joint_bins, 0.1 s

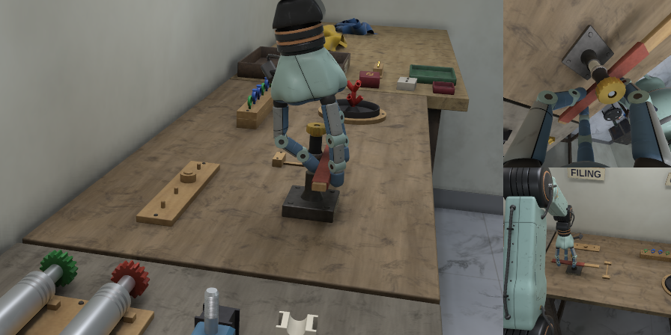R joints 19 28 101 2 55 170, 395 -150 885, -22 6 -97, -96 18 23, 48, tips 0 -10 144, 40 30 154, -34 13 156. Torso joints 240. Camera 643 634 1168, -18 -92 -34, -98 18 4

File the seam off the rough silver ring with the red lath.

128 128 129 128 127 127 59 128 128 128 128 128 128 128 128 128 128
